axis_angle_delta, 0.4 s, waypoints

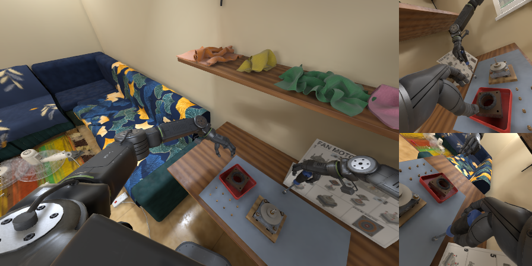R 537 -308 197, 0 0 -100, 45 89 0, 38, tips 13 14 104, 20 65 106, 5 65 105, -8 33 55, -18 33 50. L 532 32 212, -22 -37 -90, -13 93 -35, 49, tips 13 -8 104, 20 -70 106, 5 -70 105, -8 -34 55, -18 -33 50. Base. Camera 131 26 753, 66 23 -71, 33 -94 0

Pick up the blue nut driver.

right position: -0.2 0.0 -1.2; gripper: 3.8; thumb: 0.0 0.0 0.0; index: 0.0 0.0 0.0; middle: 0.0 0.0 0.0; ring: 0.0 0.0 0.0; little: 0.0 0.0 0.0
left position: 0.0 0.0 0.0; rotation: -0.94 0.35 -0.02 0.1; gripper: 5.0; thumb: 0.0 0.0 0.0; index: 0.0 0.0 0.0; middle: 0.0 0.0 0.0; ring: 0.0 0.0 0.0; little: 0.0 0.0 0.0
